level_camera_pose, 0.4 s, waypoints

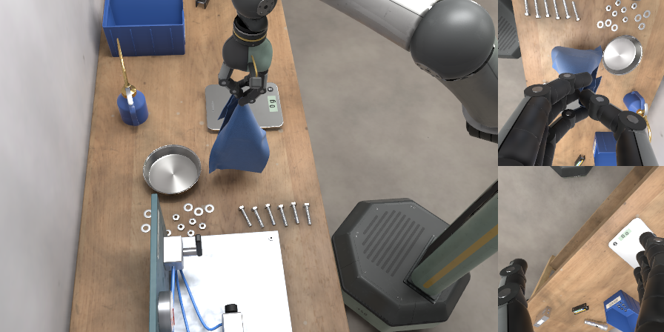R 315 678 934, 0 100 0, -63 0 -77, 126, tips 0 -75 145, 23 74 147, 0 74 147, -23 74 147. L 24 699 614, -4 100 -1, -100 -4 -8, 0, tips 0 7 144, 23 3 144, 0 -8 149, -23 5 144. Camera 1924, 4 85 53, 100 -5 0
R579669483500600500437500423126t500500500i500500500m500500500r500500500 L506675403496600499400496492000t500500500i500500500m500500500r500500500

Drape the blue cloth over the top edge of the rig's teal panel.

R579670484500600500437500423126 L506675404496600499400496492000t500490495i500499500m500514494r500500499
